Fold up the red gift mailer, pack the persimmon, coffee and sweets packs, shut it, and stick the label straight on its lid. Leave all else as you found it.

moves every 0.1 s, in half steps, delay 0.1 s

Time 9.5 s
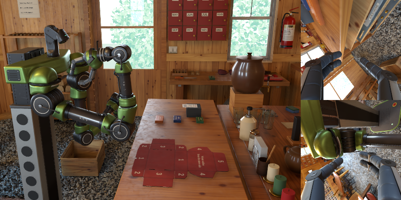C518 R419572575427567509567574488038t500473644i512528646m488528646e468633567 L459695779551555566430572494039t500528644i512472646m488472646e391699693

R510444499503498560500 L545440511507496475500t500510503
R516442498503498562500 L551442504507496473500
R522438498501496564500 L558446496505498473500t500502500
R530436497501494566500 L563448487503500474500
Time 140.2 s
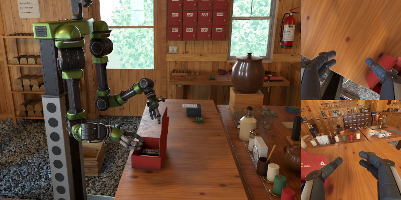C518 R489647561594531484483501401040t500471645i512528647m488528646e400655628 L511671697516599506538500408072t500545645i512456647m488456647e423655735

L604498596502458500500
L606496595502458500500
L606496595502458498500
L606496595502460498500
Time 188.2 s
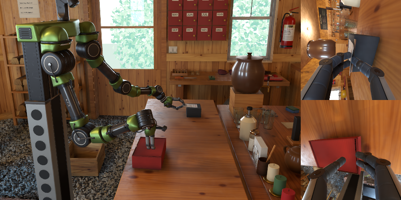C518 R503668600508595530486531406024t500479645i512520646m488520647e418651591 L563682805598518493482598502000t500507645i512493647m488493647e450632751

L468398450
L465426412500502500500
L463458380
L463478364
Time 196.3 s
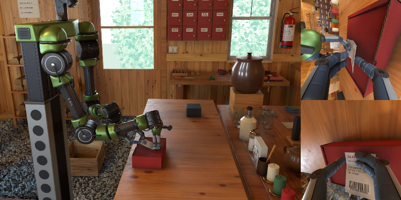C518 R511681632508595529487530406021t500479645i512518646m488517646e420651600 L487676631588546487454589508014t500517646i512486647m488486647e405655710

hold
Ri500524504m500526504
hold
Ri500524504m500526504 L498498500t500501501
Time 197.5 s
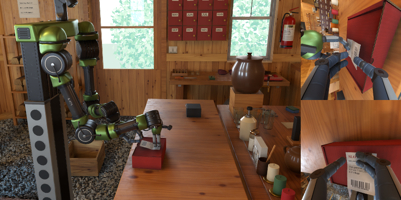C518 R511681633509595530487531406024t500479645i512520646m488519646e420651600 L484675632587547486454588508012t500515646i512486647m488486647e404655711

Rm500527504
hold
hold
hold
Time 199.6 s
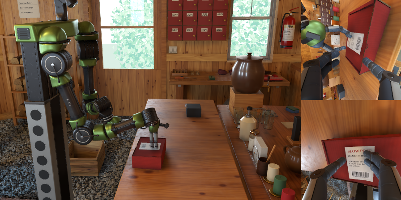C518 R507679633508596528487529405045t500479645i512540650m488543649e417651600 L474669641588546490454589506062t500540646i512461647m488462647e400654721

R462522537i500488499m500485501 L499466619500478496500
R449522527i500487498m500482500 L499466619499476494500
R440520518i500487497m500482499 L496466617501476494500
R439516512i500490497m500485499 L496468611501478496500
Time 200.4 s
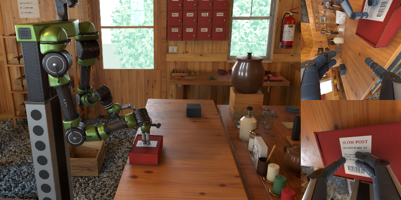C518 R495681640508595529487530406021t500479645i512518646m488516647e405654601 L473659676590543509458590496070t500544646i512457646m488457646e386648740

R489500445i500502501
R489496447t500497500i500506501m500507500
R490474453498500498500t500488500i500516501m500518500 L498500500
R488450455495500495500t500482500i500522500m500524500
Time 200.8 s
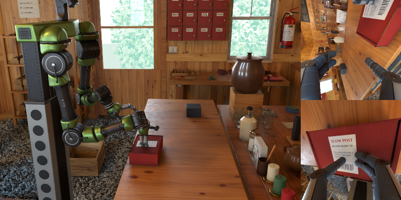C518 R493682631508595530487531406022t500479645i512519646m488517646e403654600 L473659676590542510458591496070t500544646i512457646m488457646e386648740

R484442435491502489500i500517500m500517500
R479446408484502484500i500509500
R474456384479504480500i500502500
R472460374477504479500
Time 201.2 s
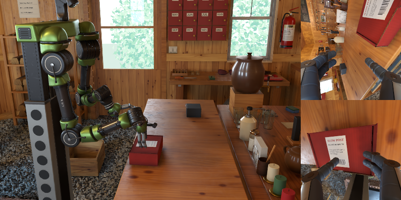C518 R492674621513596526488528405059t500462646i512538647m488538647e401654599 L473659676590542510458591496070t500544646i512457646m488457646e386648740

R472464370477504479500
R472464370477504477500
R470464371477504477500
R471466377477504479500
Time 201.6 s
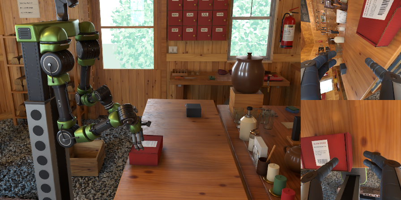C518 R488668600525596514488518402060t500461645i512538647m488538646e397655598 L473659676590542510458591496070t500544646i512457646m488457646e386648740

R479474410482502486500
hold
hold
R500498496498500498500
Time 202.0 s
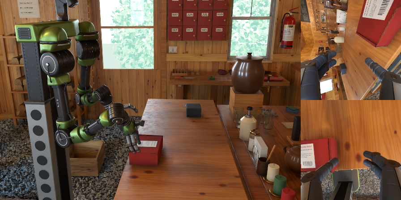C518 R484663584535594505488509401060t500461645i512538647m488538646e396655598 L473659676590542510458591496070t500544646i512457646m488457646e386648740

hold
R498500500
hold
hold
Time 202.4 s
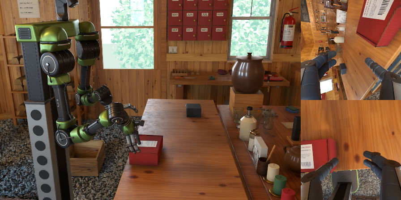C518 R484663583535594504488508401060t500461645i512538647m488538646e396655598 L473659676590542510458591496070t500544646i512457646m488457646e386648740

hold
L494498503
hold
hold
hold
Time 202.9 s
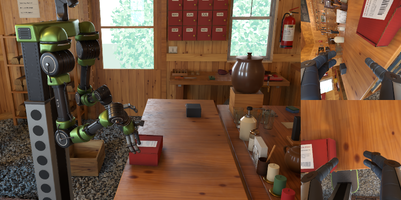C518 R484663583535594504488508401060t500461645i512538647m488538646e396655598 L473659676590542510458591496070t500544646i512457646m488457646e386648740

hold
R501506544505500507500t500506500i500494500m500494500
R503514590512498513500t500512500i500488500m500488500
R506522628516498518500t500512500i500488500m500488500
R505524640518498518500t500512500i500488500m500488500
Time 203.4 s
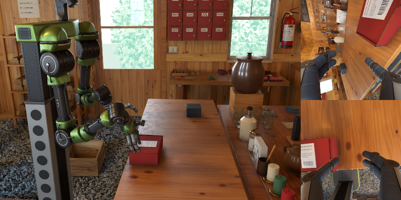C518 R485664589532594506488510401051t500466646i512534647m488534647e396655598 L472659676590542510458591496070t500544646i512457646m488457646e386648740

R504524643520498518500t500503499i500497499m500498499
R504524643520496518500t500511497i500491498m500492498 L498498500
R504524643521496520500t500502500i500498500m500498500
R506524642521496520500t500510498i500492499m500492499
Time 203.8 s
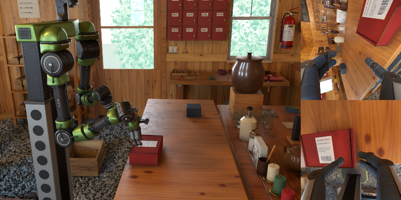C518 R486668611522596516488519403031t500476645i512524646m488525646e395655600 L472659676590542510458591496070t500544646i512457646m488457646e386648740

R506528642521498520500t500499501i500499501m500500501
R505532640520498518500t500505499i500496499m500497499
R508542626516498512500t500512496i500490497m500490497
R507552604t500498501i500501501m500500501
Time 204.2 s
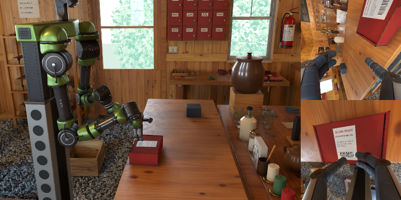C518 R487673635511596526487527405021t500481644i512519646m488520646e398655600 L472659676590542510458591496070t500544646i512457646m488457646e386648740

R504556568
R502552536i500506502
R500536514
R498516502
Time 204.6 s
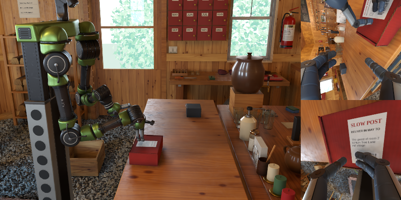C518 R488681648508595530487530406021t500481645i512519647m488519646e398655601 L472659676590542510458591496070t500544646i512457646m488457646e386648740

R497490494
R496472484i500503501
R493470461m500503501
R489482441
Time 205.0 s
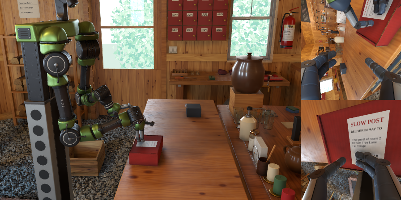C518 R488681648508595530487531406023t500479645i512519646m488519646e398655601 L472659676590542510458591496070t500544646i512457646m488457646e386648740

R489512443
R491534461i500499500
R496534480
R497516492
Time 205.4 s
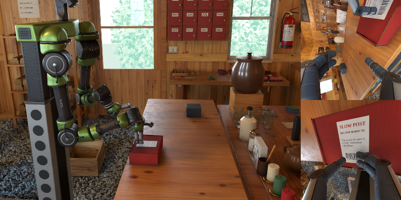C518 R486681640508595530487531406024t500479645i512520646m488520647e396655601 L472659676590542510458591496070t500544646i512457646m488457646e386648740

R498484496i500502501m500502501
R499458490t500495501i500508502m500508502
R499442460495502495500t500487500i500518501m500519501
R499442424489502489500t500482500i500519500m500519500
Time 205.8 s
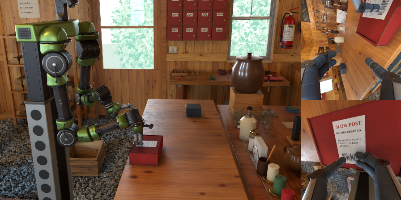C518 R486680638508595530487531406024t500479645i512520646m488520646e396655600 L472659676590542510458591496070t500544646i512457646m488457646e386648740

R495452392484502484500i500514500m500514500
R495460376482502482500
R496466370479504480500
R496468368479504480500
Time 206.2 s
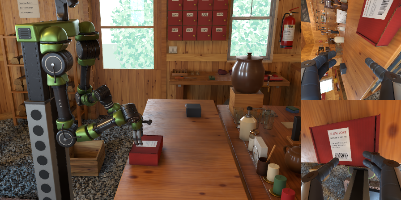C518 R486672624516596523488525404058t500462645i512537647m488537647e395655600 L472659676590542510458591496070t500544646i512457646m488457646e386648740

R496470368479504480500
R496470368479502480500
R496470368479502480500
R496470373480502482500
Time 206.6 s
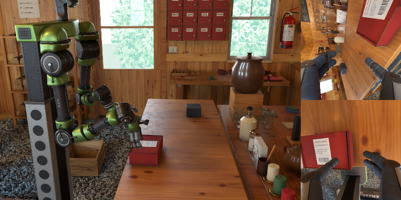C518 R486667602527595513488517402060t500461645i512538647m488538647e395655599 L472659676590542510458591496070t500544646i512457646m488457646e386648740

R497478410484502488500
R498486450
R500494482496502497500
hold
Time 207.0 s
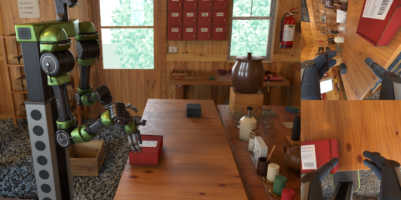C518 R486663586534594504488509401060t500461645i512538647m488538647e397655598 L472659676590542510458591496070t500544646i512457646m488457646e386648740

hold
hold
hold
hold
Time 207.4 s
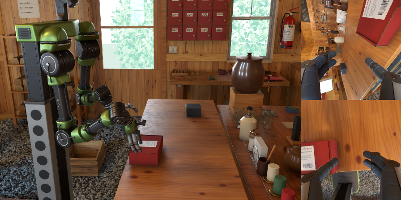C518 R486663585535594504487508401060t500461645i512538647m488538647e397655598 L472659676590542510458591496070t500544646i512457646m488457646e386648740

hold
R498498502
hold
hold
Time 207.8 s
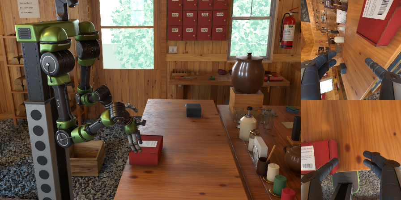C518 R486663585535594504487508401060t500461645i512538647m488538647e397655598 L472659676590542510458591496070t500544646i512457646m488457646e386648740

hold
hold
hold
hold
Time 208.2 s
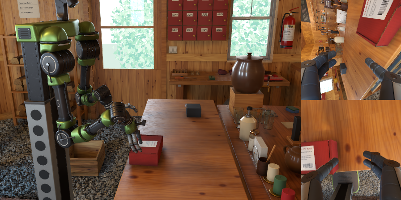C518 R486663585535594503487508401060t500461645i512538647m488538647e397655598 L472659676590542510458591496070t500544646i512457646m488457646e386648740

done
